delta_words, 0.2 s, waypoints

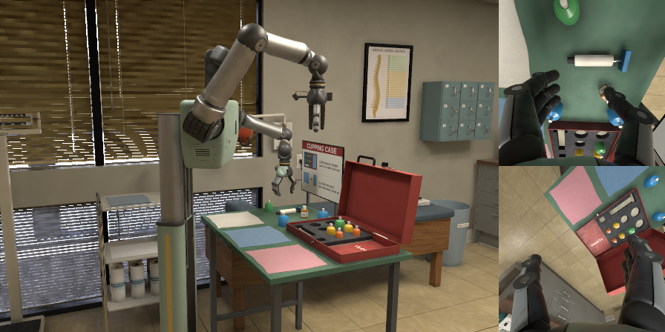R 260 98 1609, 0 100 0, 17 0 98, 126, tips 0 -75 145, 23 74 147, 0 74 147, -23 74 147. L 193 491 2228, 1 100 1, 93 -1 37, 69, tips 0 44 145, 23 -42 147, 0 -42 147, -23 -42 147. Base. Camera 631, 0 15 99, 100 0 0

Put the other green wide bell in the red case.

R near 1 tipaway 0 L left 50 down 10 away 70 ccw 1 open 1t500501500i500500500m500499500r500500500 B500500500
